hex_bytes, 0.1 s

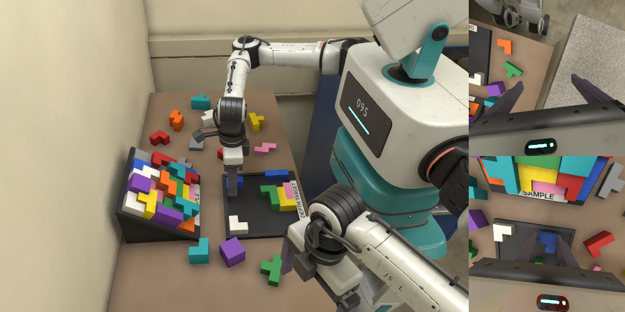R -1 729 682, 0 100 0, -7 0 100, 46. L 146 640 308, 0 100 0, 50 0 -87, 128. Base. Camera 778, 1 67 74, 100 -1 0

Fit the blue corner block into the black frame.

801800834800800800B3A800800800800800800000800800800
